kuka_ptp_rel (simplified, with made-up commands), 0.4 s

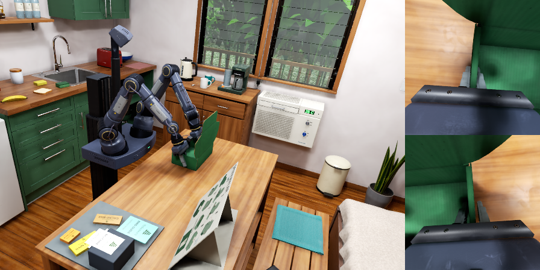R joints -40 38 -31 106 -20 21 32, 531 -110 29, 44 0 -90, -1 -100 0, 22. L joints -27 34 -17 107 -39 24 43, 530 130 23, 43 0 -90, -1 -100 0, 9. Torso joints 441. Base. Camera 1082 -1385 899, -31 84 -44, 92 39 10

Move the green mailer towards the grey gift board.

R: PTP_REL {A1 0.01, A2 -0.05, A3 0.01, A4 0.00, A5 0.01, A6 0.04, A7 -0.02}
R: GRIP(8.1)
L: PTP_REL {A1 0.48, A2 -0.06, A3 0.45, A4 -0.06, A5 0.27, A6 0.08, A7 -0.45}
L: GRIP(6.4)
